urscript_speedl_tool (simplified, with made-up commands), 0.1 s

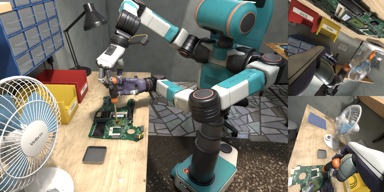R -115 340 632, -2 100 1, -62 -1 -78, 25, tips 14 24 121, 23 63 123, 7 67 123, -8 28 64, -17 31 57. L -89 416 690, -29 -35 -89, 95 -17 -25, 46, tips 15 -17 122, 21 -78 123, 4 -78 123, -13 -78 120, -27 -80 107. Camera 1455, 0 53 85, 100 0 0

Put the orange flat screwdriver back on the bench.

right: speedl(in_tool([0.017, -0.018, -0.004, 0.06, -0.03, 0.31]), a=5)
right: rq_move(227)
right: set_thumb([0.000, 0.000, 0.000])
right: set_index([0.000, 0.000, 0.000])
right: set_middle([0.000, 0.000, 0.000])
right: set_ring([0.000, 0.000, 0.000])
right: set_little([0.000, 0.000, 0.000])
left: speedl(in_tool([0.000, 0.000, 0.000, 0.00, 0.00, 0.00]), a=5)
left: rq_move(129)
left: set_thumb([0.000, 0.000, 0.000])
left: set_index([0.000, 0.000, 0.000])
left: set_middle([0.000, 0.000, 0.000])
left: set_ring([0.000, 0.000, 0.000])
left: set_little([0.000, 0.000, 0.000])
